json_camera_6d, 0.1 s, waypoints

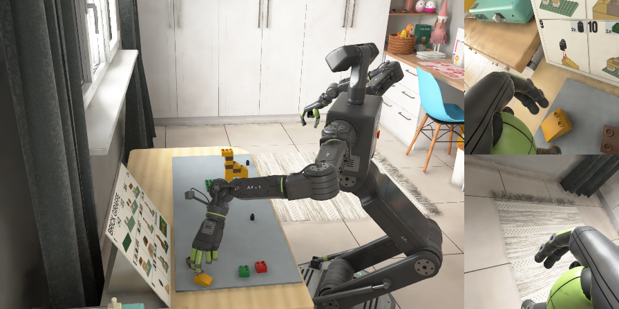R 406 -157 2406, -2 92 39, -80 -25 54, 50, tips 15 14 124, 24 79 125, 6 79 126, -10 40 66, -21 39 60. L -85 323 1367, 0 92 40, 40 -37 84, 49, tips 14 -14 124, 24 -79 125, 6 -79 125, -10 -40 66, -21 -39 59. Base. Camera 911, 1 -92 -40
{"right": {"position": [0.406, -0.157, 2.406], "rotation": [-0.595, 0.298, -0.747, -0.804, -0.247, 0.542], "gripper": 0.050, "thumb": [0.015, 0.014, 0.124], "index": [0.024, 0.079, 0.125], "middle": [0.006, 0.079, 0.126], "ring": [-0.010, 0.040, 0.066], "little": [-0.021, 0.039, 0.060]}, "left": {"position": [-0.085, 0.323, 1.367], "rotation": [-0.918, -0.158, 0.363, 0.396, -0.370, 0.840], "gripper": 0.049, "thumb": [0.014, -0.014, 0.124], "index": [0.024, -0.079, 0.125], "middle": [0.006, -0.079, 0.125], "ring": [-0.010, -0.040, 0.066], "little": [-0.021, -0.039, 0.059]}, "base": [0.000, 0.000, 0.000]}

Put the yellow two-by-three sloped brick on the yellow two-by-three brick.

{"right": {"position": [0.406, -0.157, 2.406], "rotation": [-0.595, 0.292, -0.749, -0.804, -0.237, 0.546], "gripper": 0.049, "thumb": [0.014, 0.014, 0.124], "index": [0.024, 0.078, 0.125], "middle": [0.006, 0.079, 0.126], "ring": [-0.010, 0.040, 0.066], "little": [-0.021, 0.039, 0.060]}, "left": {"position": [-0.086, 0.342, 1.364], "rotation": [-0.920, -0.157, 0.359, 0.392, -0.365, 0.844], "gripper": 0.049, "thumb": [0.014, -0.014, 0.124], "index": [0.024, -0.079, 0.125], "middle": [0.006, -0.079, 0.125], "ring": [-0.010, -0.040, 0.066], "little": [-0.021, -0.039, 0.059]}, "base": [0.000, 0.000, 0.000]}
